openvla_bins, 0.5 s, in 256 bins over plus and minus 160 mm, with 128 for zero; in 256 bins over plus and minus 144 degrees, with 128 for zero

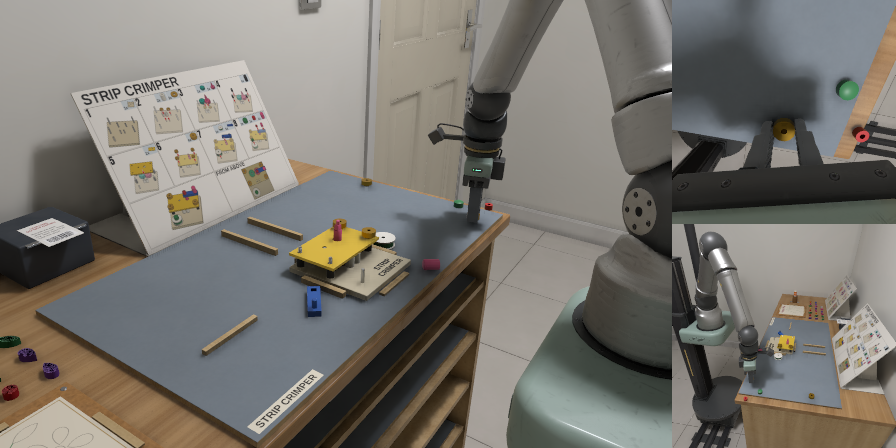R 268 -22 1124, -1 90 43, 31 -40 86, 23. Base. Camera 486, 1 -90 -43

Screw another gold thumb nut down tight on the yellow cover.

72 126 75 128 100 115 2 128 128 128
